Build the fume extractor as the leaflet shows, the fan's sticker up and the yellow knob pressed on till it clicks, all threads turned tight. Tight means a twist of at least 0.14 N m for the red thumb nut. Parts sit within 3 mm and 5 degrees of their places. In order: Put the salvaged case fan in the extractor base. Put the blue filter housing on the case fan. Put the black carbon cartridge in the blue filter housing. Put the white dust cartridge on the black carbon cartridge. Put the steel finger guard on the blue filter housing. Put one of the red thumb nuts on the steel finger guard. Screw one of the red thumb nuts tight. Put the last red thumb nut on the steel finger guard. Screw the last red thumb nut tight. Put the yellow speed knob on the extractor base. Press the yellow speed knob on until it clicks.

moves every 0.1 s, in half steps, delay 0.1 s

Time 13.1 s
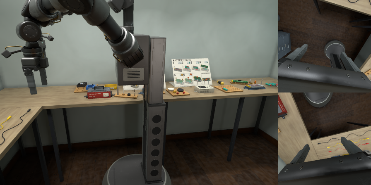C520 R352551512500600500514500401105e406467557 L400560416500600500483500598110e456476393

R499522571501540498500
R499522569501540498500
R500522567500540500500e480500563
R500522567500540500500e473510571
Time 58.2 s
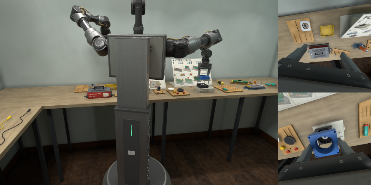C520 R648608650500600500599500517079e637516593 L422560659500600500598500482110e381476614

hold
R500500500
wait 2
R501506498
R502510496
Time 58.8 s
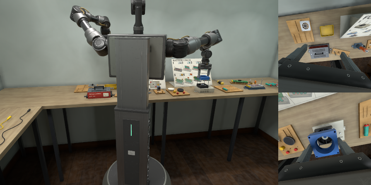C520 R648608650500600500599500517079e637517593 L423560659500600500598500482110e381476614

R501512498501502498500e506518496
R500508500
R501508498500500500500
R500508500
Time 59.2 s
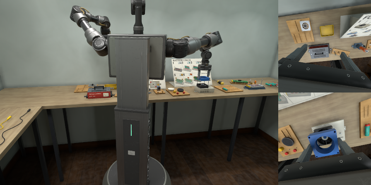C520 R649610650501600501599499516079e638520592 L423560659500600500598500482110e381476614

R500514500
R500520500
R500530500
R500538500
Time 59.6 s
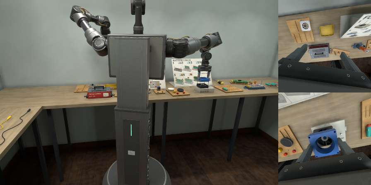C520 R649613650500600500599499517079e638521593 L422560659500600500598500482110e381476614

R500536500
R500528500
R500518500
R500512500
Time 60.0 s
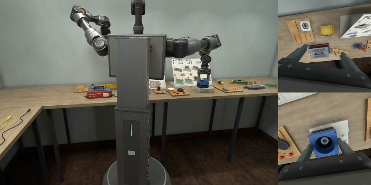C520 R649620650500600500599500517079e637526594 L423560659500600500598500482110e381476614

hold
hold
hold
hold
hold
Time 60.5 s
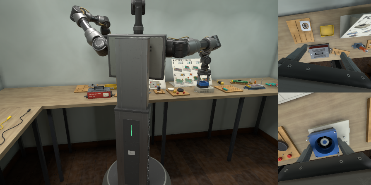C520 R649622650500600501599500517079e637527594 L423560659500600500598500482110e381476614

R501500498
hold
hold
hold
R500500500500500500513
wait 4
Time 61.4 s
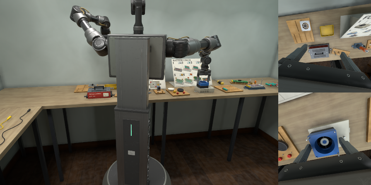C520 R649622650500600501599500517092e637527594 L423560659500600500598500482110e381476614

hold
R499468497
R494438498
R472420490
R443426481502500501482
